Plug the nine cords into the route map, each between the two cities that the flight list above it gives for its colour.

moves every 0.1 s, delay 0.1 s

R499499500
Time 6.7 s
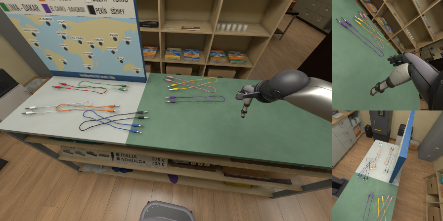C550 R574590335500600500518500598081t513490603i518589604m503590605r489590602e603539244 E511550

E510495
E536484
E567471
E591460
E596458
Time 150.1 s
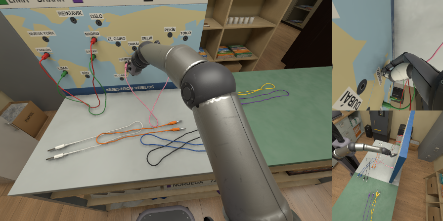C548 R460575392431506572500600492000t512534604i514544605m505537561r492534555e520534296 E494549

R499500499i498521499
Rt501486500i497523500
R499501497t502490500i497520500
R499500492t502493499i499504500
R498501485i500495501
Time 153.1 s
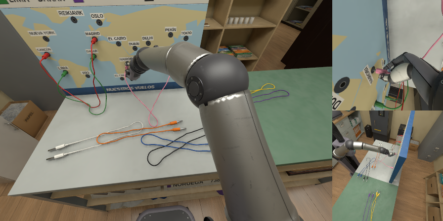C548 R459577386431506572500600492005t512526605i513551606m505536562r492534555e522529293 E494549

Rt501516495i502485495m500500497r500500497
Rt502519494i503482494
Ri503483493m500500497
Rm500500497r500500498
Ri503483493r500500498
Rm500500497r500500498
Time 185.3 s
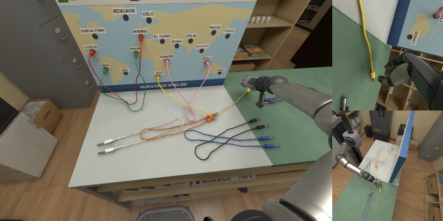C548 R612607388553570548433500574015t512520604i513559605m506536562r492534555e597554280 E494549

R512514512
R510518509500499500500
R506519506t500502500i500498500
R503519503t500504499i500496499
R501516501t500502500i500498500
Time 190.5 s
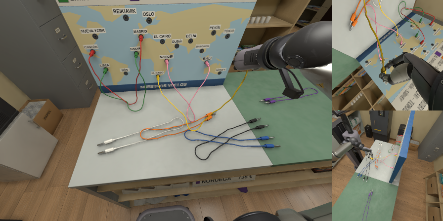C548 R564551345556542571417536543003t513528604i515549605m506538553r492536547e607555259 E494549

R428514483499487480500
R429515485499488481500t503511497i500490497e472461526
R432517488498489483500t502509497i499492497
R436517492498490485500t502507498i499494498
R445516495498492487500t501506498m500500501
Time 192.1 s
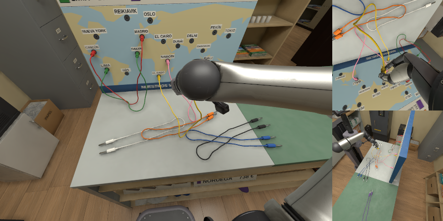C548 R522561338549525583428566523004t514527605i513550606m506538554r492535548e585531275 E494549

B501557498
B501559498
B501557498
B500550498
B500540499
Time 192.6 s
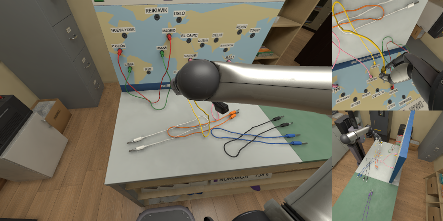C548 R523560338550525583429567523004t513527605i513551606m506538554r492535548e587531276 E494549

B500525499
B500510500
hold
hold
hold
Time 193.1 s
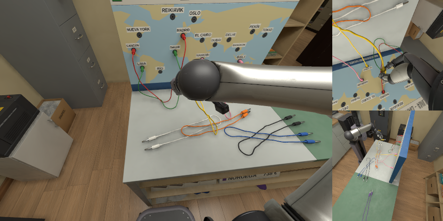C548 R523560338550525583429566523004t513527605i513551606m506538554r492535548e587531275 E494549

hold
hold
hold
R498500500500499499500
R491502501500497496500
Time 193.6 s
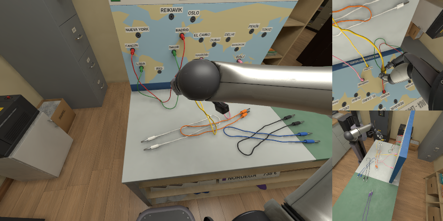C548 R523560338550525583429566523004t513527605i513551606m506538554r492535548e586531275 E494549

R481505503499493492500
R468511506498488487500
R458517509496485484500t499507498
R451525512492486485500
R451533516488489488500
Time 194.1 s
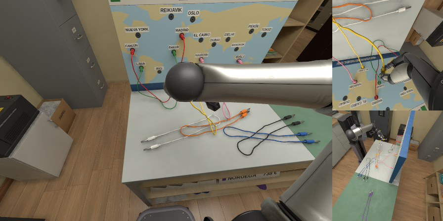C548 R515563340544521588435575515004t513527605i513551606m506538554r492535548e580528280 E494549

R457539524482496496500
R467541534479502504500i501492498
R478539545478506509500t501509497i502490497r500500499
R486534553481507510500t501510496i502489496r500501499
R490528559485505509500t501512496i502487496m500500499
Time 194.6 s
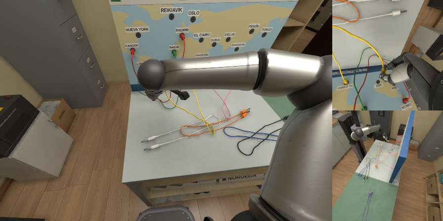C548 R500578350540539583438578493004t512528604i513550606m506538554r492535548e563530292 E494549

R492522561489503507500t501513495i502486495
R493517558493502505500t502515495i503485494
R494513552i503485494
R495509542
R496506532
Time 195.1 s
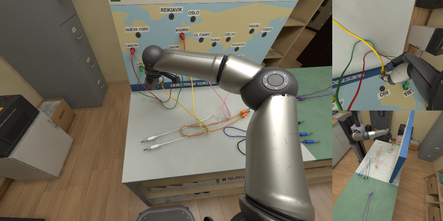C548 R496588373540555573431571485003t512528604i515549606m506538553r492536547e552541302 E494549

R498502519
R499500509
Rt503510497i500490497
Rt502507498i499494498
Rm500500501
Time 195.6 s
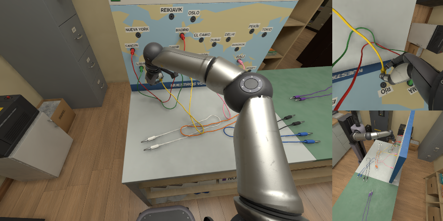C548 R496589381540555573431570485003t512528604i515550606m506538553r492536547e547545305 E494549

hold
R499499499t501506498r500499501
R499499500
R500500502500501500500
R501500504500502500500
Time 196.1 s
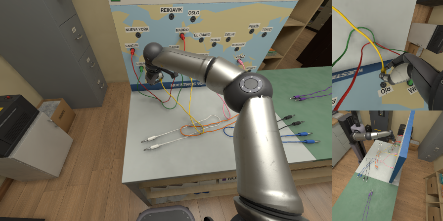C548 R496589382540555573431570485004t513527604i513551606m506538553r492536548e547545305 E494549

R502500505
R501500505500502500500
R500500505
R499499506
R499499506
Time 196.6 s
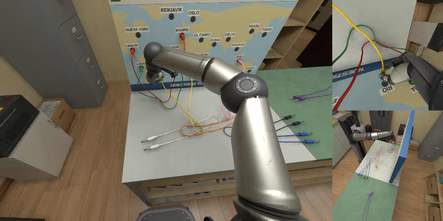C548 R496590383541555572430570486004t513527604i513550606m506538553r492535548e545546305 E494549

R499499505
R499499504
R499499503
hold
hold
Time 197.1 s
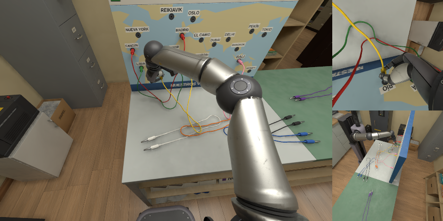C548 R496590386542555572430570486004t513527604i513550606m506538553r492535548e543547306 E494549

R500499500
hold
hold
hold
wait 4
R498497501t501511497i502489496
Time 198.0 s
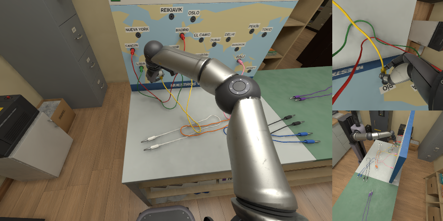C548 R496590386542555572430570486004t513527604i513550606m506538553r492535548e543548306 E494549

R497497502t501514496i502486495
R496497502r500501499
R497498502t502514495m500500499
R498498504
R499499507
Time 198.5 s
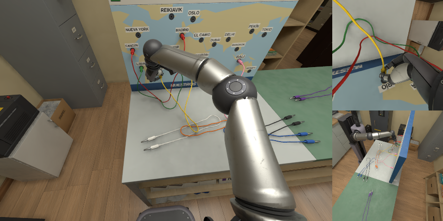C548 R495589387542555572430570487003t513528604i513550605m506538553r492536547e541548306 E494549

R499500511
R500500514t501516494i503482493
R500500516t501519493i504479491
R499500514t501522491i505476489
R500500515t500524489i505473486
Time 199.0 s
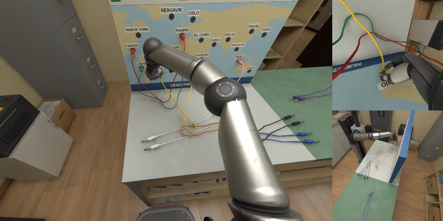C548 R495589391542556572430570486002t516529604i513550606m506538553r492536547e537550307 E494549

R501501516t499527487i506471484
R501501515t499528486i506469483
hold
hold
hold
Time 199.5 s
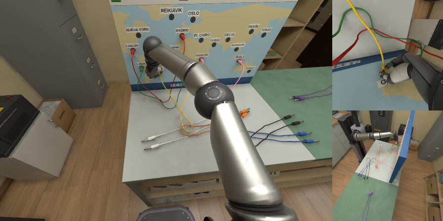C548 R494589395542556572430570486002t516530603i514550606m506538553r492536547e532553308 E494549

hold
R502500502
R501500499t498527487
R501499497
R500499496500500500500t498521491i504476488
R500499496t500507497i501491497
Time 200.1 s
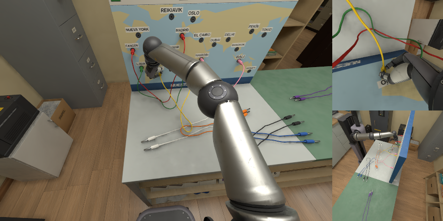C548 R495589393542555572430570486002t515530604i513550606m506538553r492536547e533552307 E494549

Rt501500500i500501500
Rt501498500i500502500
Rt501497500i500503500
Rt501497500i500503500
Rt499495500i500505499m500499504r500498504
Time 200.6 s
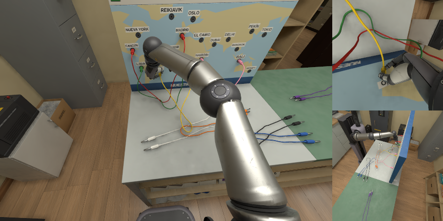C548 R495589393542556572430570486006t515527604i513553606m506538553r492536547e535551307 E494549

Rt498496501i500503500m500500505r500499504
Ri500502500m499500506r500499504
Rt498499500m499500505r500499504
Rm499499504r500499504
Rm500499503
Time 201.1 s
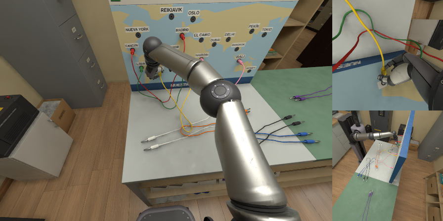C548 R495589393542556572430570486013t513522604i513558606m505537560r492534553e535551307 E494549

Rt499499500m500500502r500500502
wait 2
R497496494t500498500i500501499
R495492489
R492487478i499501500
R491483467500499498500
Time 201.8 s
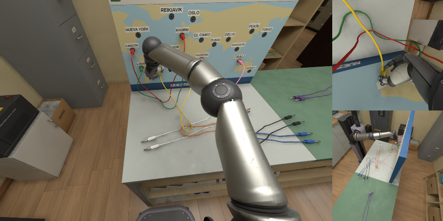C548 R494589391541556572430570486014t512520604i513558605m505537562r492534555e535551307 E494549

R496482453499494493500
R504484441497489486500
R515489435496483478500
R524494434495480471500
R533498437494479467500
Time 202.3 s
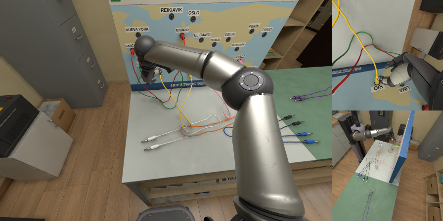C548 R493583374541552575441578479015t512520604i512559605m505537562r492534555e545540303 E494549

R539501441494479465500
R545504445493480464500
R550507449492482463500
R555509454491485463500
R559510459489487463500
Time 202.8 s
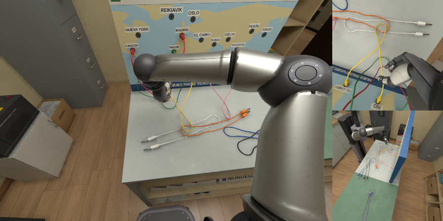C548 R508583352539539583489592462015t512520604i512559605m505537562r492534555e557531295 E494549

R563511465487490465500
R566512471484492468500
R568513478482496471500e529505490
R569514484479498475500e526503489
R570514491476500478500e523502488
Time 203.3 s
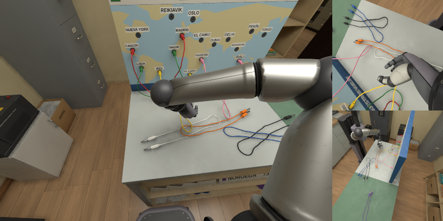C548 R533587339543534583535579449015t512520604i512559605m505537562r492534555e567529290 E494549

R571515497473502481500e517498488
R571515503470503485500e514500491
R570516508468504488500e513505496
R569518512466503491500e508507501
R568520515465502492500e501510508
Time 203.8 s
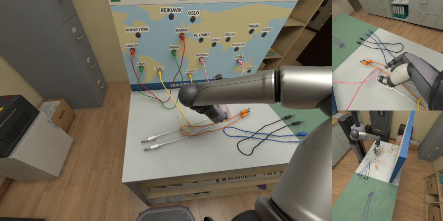C548 R561594337554550568550545426015t512520604i512559605m505537562r492534555e574529286 E494549

R561521517466500493500
R552522516470498494500
R538521513477498496500
R526519509486499498500
R515513505
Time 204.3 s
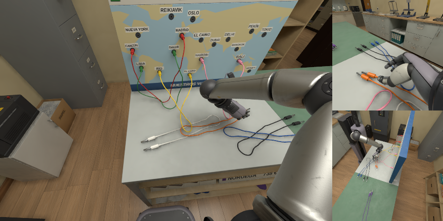C548 R584603342560568542553506415015t512520604i512559605m505537562r492534555e574534290 E494549

R507507502497500500500
hold
hold
hold
hold
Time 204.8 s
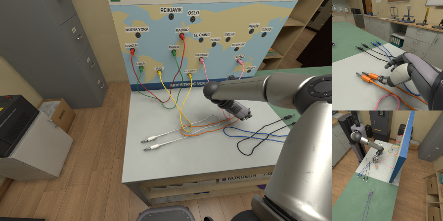C548 R588607343560571537553500415015t512520604i512559605m505537562r492534555e574537292 E494549

R503503499500499501500t500502500i500497500
R506507499500498501500t500507499i501492498m500500499r500500499
R509513498499497501500t500502500i500497499m500500501r500499500
R509517498t501507499i501493499m500500499r500500499
R506519498t500498501i500503501m500500501r500500501
R502519499500499501500
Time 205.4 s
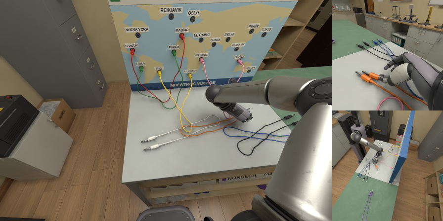C548 R591611343558572538555500416007t513525604i513553604m505536562r492534555e576538292 E494549

R500516499
R500513500
R499508502
R500504505
R502501507
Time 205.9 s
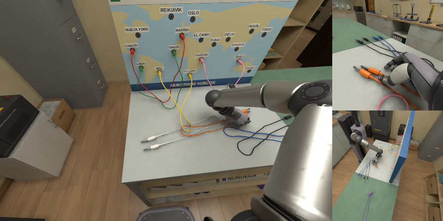C548 R591617344558572539555500417012t513522605i513556605m505536563r492534556e576542293 E494549

R506501508
R509501509t499499500
R510501508
R508500506
R504500504t498498500
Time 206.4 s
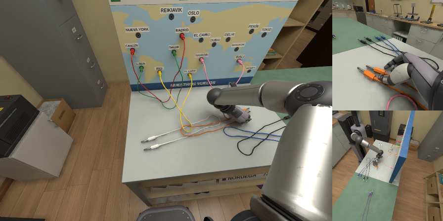C548 R594617347557572539555501417011t514523604i513556605m505536563r492534556e576543295 E494549

Ri499500500
hold
hold
R499501500t499503500i500496500
Rt499504500i500495500
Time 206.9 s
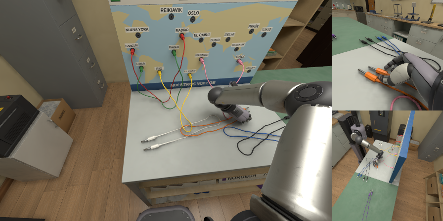C548 R595617348557572539555500417011t513523604i513556605m505536563r492534556e576543295 E494549

Rt500504500
Rt500505500i501494500
Ri501494500
hold
Rt500505498i501494498m500500499r500500499
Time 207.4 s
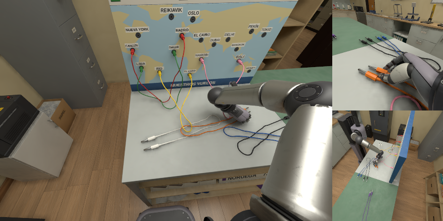C548 R595617348558572539555500417005t513527605i513551606m505536563r492534556e576543295 E494549

Rt500511496i501489495m500500497r500500497
Rt501516494i502484493
Ri502486494m500500497
Rm500500497r500500498
Rr500500498
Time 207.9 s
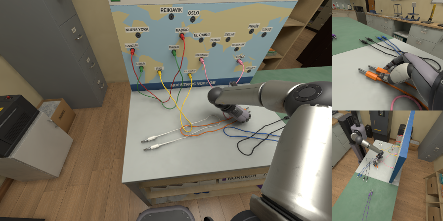C548 R595617348557572539555500417003t514528604i513550605m505537559r492534553e576543295 E494549

Rm500500497r500500498
hold
Rm500500497r500500498
R499499500
R499495499
R499487499m500501498r500501498
R499475499t500513496i502488496
R498462499501499499500t500508498i501492498
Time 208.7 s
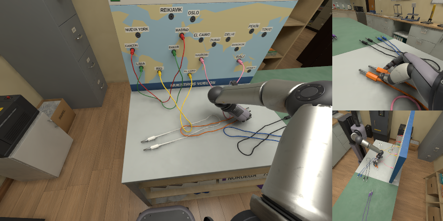C548 R594615347557572539556500417003t513528604i513550605m505537554r492535549e575543294 E494549

R493449499502494497500t500506498i501494498r500501499
R487439499504489494500i501493498
R478435500505482491500m500500501
R472434502506478489500
R466437507505475487500
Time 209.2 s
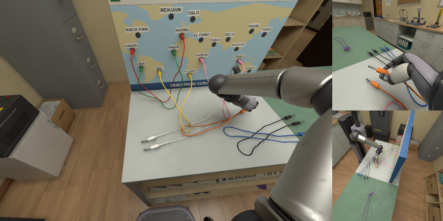C548 R590595348556567549566500425004t513527604i513550605m505538553r492536547e576533287 E494549

R463440514504473487500
R461444523501471487500
R461449531497470488500
R462454540493469489500
R463459547490469491500t501508498r500500501
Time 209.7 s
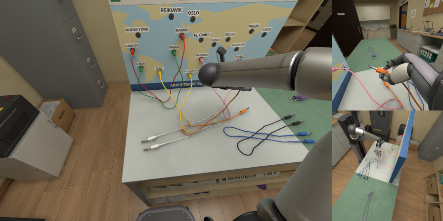C548 R576572357543558569588488454004t513527604i513550605m505538554r492536547e571521279 E494549

R466465553488468492500t501509498i501491497
R469471556487468493500t501511497i502489496m500500499r499500500
R474478554488470494500t501512496i502488495
R479484549490473496500t501514495i502486495
R485491541493481498500t502515495i503485495
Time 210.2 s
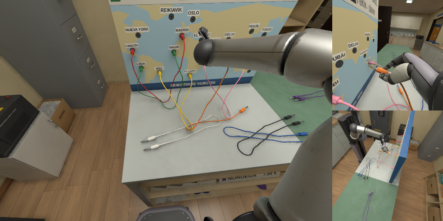C548 R563560377520566572597475497004t513528604i513550605m505538553r491536548e565520281 E494549

R490496532496488499500
R494499521
Rr501501499
Rt501513496i500488495
Rt501508498i499492497
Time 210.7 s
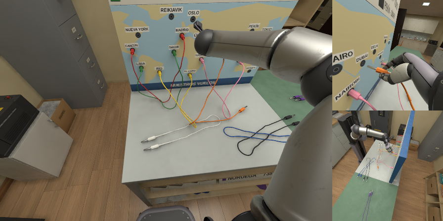C548 R560559388511570571596474511003t513528604i515550606m505538553r491536547e563523286 E494549

Rt501506498i500494498
Rt501507498i501494498r500499501
Rm500500501
hold
hold
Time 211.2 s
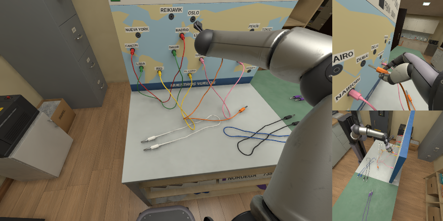C548 R560559388510570571596474511004t514527604i513550605m505538553r492536547e563523286 E494549

R499498502499500500500
R498498505
R498499508498500500500
R497499509
R498499509
R498498508
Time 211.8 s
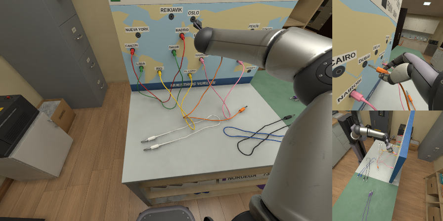C548 R559559390510571570596475512004t514527604i513550605m506538554r492536548e562525288 E494549

R498499506
R498499505
R498499504
R498499504
hold
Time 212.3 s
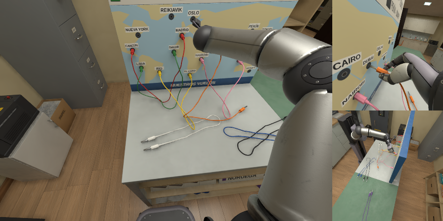C548 R559559393510571569596475512004t513527604i513550605m506538554r492536548e560526290 E494549

R499499501
hold
hold
R499498501t501509498i501492498r500500501
R498497503t501514496i502487496
Rt501515495i502486495r499500500
